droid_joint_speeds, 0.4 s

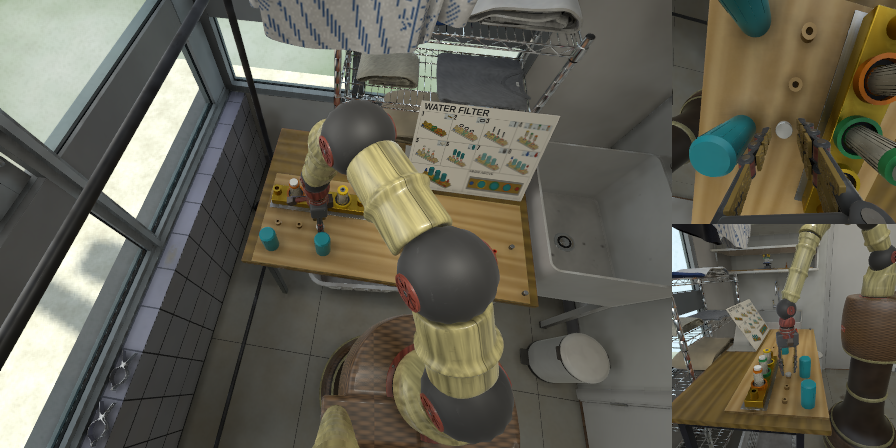R joints -29 40 39 77 0 23 108, 537 277 60, -1 0 -100, 98 17 -1, 41. Torso joints 400. Base. Camera 41 199 1070, 44 2 -90, 5 -100 0

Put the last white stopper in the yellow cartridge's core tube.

[0.00, 0.07, 0.01, -0.04, 0.00, -0.02, 0.00, 0.99, 0.000, 0.000, 0.000, 0.000]
